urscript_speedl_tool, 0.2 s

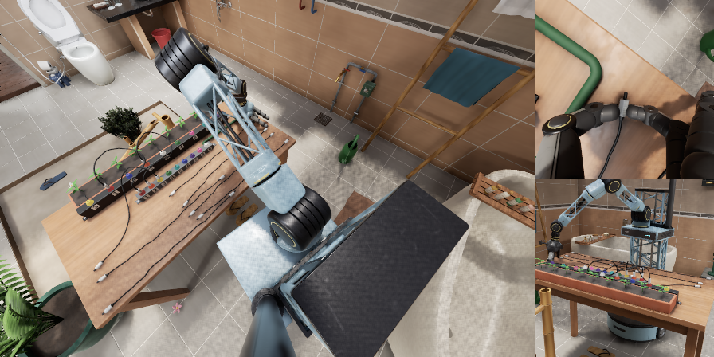R -125 826 891, 11 97 21, 98 -7 -17, 8, tips 0 -20 156, 30 122 159, 0 12 160, -30 122 159. Base. Camera 830, 0 87 49, 100 0 0

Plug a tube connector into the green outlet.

speedl(in_tool([0.000, 0.000, 0.000, 0.00, 0.00, 0.00]), a=5)
rq_move(255)
set_thumb([0.000, 0.071, -0.047])
set_index([0.000, -0.037, 0.029])
set_middle([0.000, -0.100, -0.088])
set_ring([0.000, -0.031, 0.028])
set_base([0.000, 0.000, 0.00])
